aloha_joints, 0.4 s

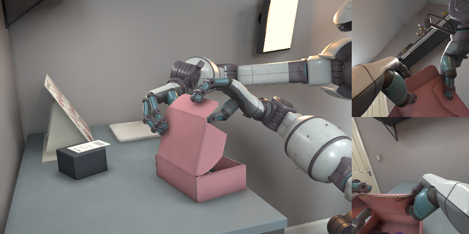R joints 120 35 -78 96 70 -37 66, 865 91 1012, 1 70 -72, 96 20 21, 1, tips 22 42 153, 31 62 153, 6 65 152. L joints 85 42 -55 130 -40 -83 68, 775 166 1071, 92 27 -27, -27 -6 -96, 40, tips 21 -30 153, 30 -90 154, 6 -90 154. Torso joints 290. Base. Camera 1026 1145 1283, -18 -96 -22, -98 19 -5
[1.484, 0.735, -0.957, 2.276, -0.697, -1.451, 1.193, 0.34, 0.021, -0.030, 0.153, 0.030, -0.090, 0.154, 0.006, -0.090, 0.154, 2.100, 0.616, -1.365, 1.672, 1.228, -0.647, 1.144, 0.01, 0.022, 0.042, 0.153, 0.031, 0.062, 0.153, 0.006, 0.065, 0.152, 0.290, 0.000, 0.000, 0.000]

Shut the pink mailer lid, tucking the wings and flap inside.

[1.449, 0.828, -0.910, 2.353, -0.644, -1.444, 1.212, 0.32, 0.021, -0.029, 0.153, 0.030, -0.087, 0.155, 0.006, -0.088, 0.154, 2.099, 0.615, -1.366, 1.674, 1.220, -0.647, 1.152, 0.00, 0.027, 0.068, 0.143, 0.029, 0.048, 0.146, 0.007, 0.056, 0.147, 0.290, 0.000, 0.000, 0.000]
